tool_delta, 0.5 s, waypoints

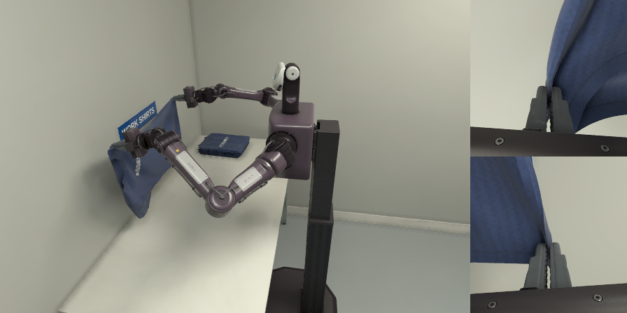R -357 558 1780, -94 14 31, -13 -99 4, 3. L -499 556 1177, -93 24 27, 23 97 -7, 4. Base. Camera 1909, -2 47 88, 100 4 0

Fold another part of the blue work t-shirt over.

R500500500500500500503 L500500501501500500496 B500500500
